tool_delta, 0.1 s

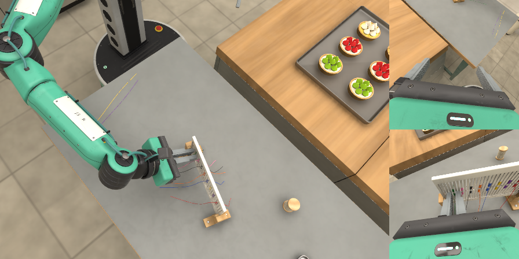R 39 728 231, 78 53 33, 39 1 -92, 8. L 134 693 756, -17 65 -74, -98 -4 19, 110. Camera 828, 6 92 39, 100 -7 0

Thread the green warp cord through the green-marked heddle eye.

R502500495500497500501 L500500500500500500500
